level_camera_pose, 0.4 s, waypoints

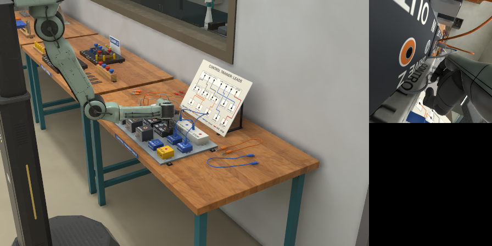R -53 1008 2203, 55 37 75, -81 1 59, 7, tips 22 38 129, 23 77 130, 8 52 86, -13 48 79. Base. Camera 1078, 0 44 90, 100 -1 0
R487752801555537575419501559007t500500500i500500500m500500500r500500500 B500500500

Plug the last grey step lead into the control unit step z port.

R487751801555537575419501559009t500500499i499502500m500500505
